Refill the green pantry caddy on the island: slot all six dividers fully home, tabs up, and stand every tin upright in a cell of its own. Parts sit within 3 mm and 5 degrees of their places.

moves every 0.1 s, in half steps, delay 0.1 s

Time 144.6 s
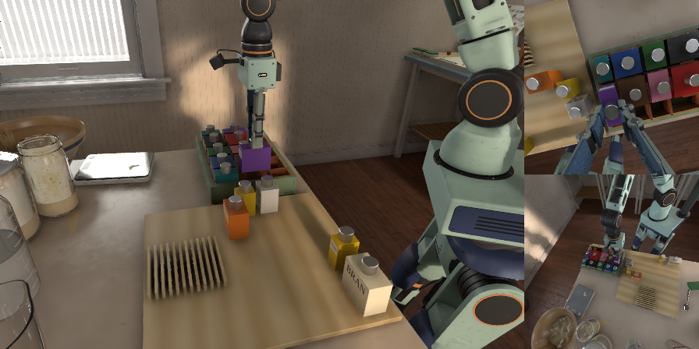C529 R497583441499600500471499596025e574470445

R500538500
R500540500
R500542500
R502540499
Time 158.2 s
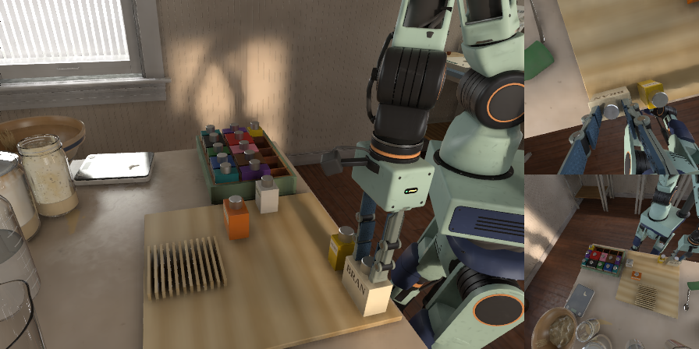C529 R544596357500600499472501596035e573467416

hold
hold
hold
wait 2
Re493502507
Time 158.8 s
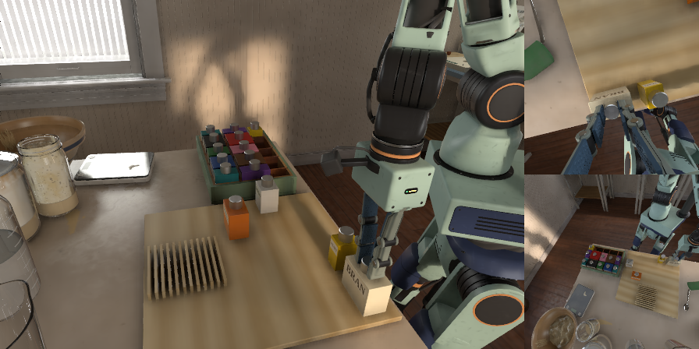C529 R544596357500600499472501596025e573467416

Re485506514
Re481510519
R500492500
R500472500e510494517
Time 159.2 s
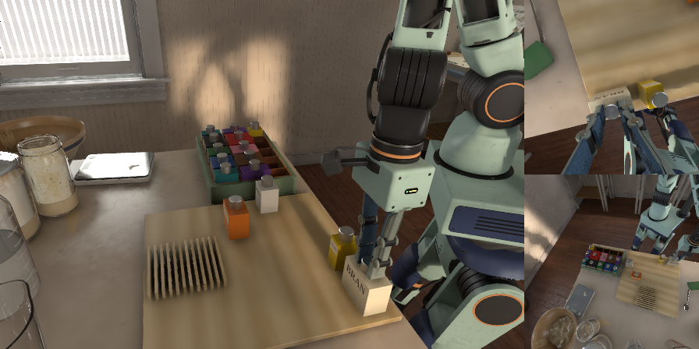C529 R544596357500600499472501596025e570468418

R500444500
R498412501
R495404510
R490430537e575478515
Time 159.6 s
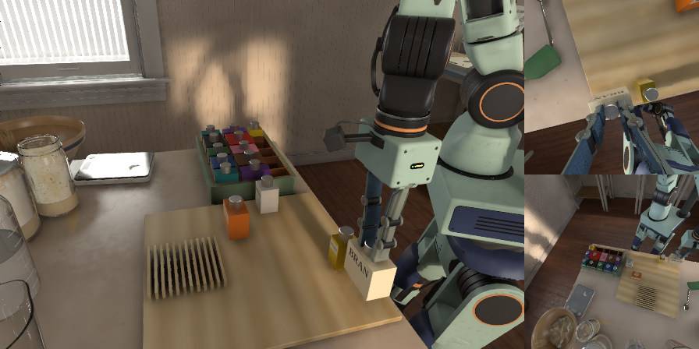C529 R544585357499600499472501596025e578464422

R480456559e567484513
R475472570e561486505
R477484573e542492512
R478494575e516500534
